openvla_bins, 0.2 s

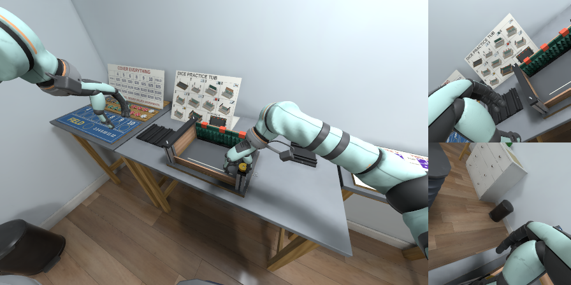R 68 89 450, 3 74 67, -100 9 -5, 35, tips 17 3 104, 12 64 105, 5 36 62. L -250 -62 371, 4 74 67, -20 66 -72, 40, tips 13 -13 105, 20 -65 106, 6 -66 106. Base. Camera 517, -3 -74 -67

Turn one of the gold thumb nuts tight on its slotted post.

122 124 133 128 124 124 69 128 131 128 128 128 128 128 128 128 128 128 128 128 128 128 128 128 128 128 128 128 128 128 128 128 128 128 128
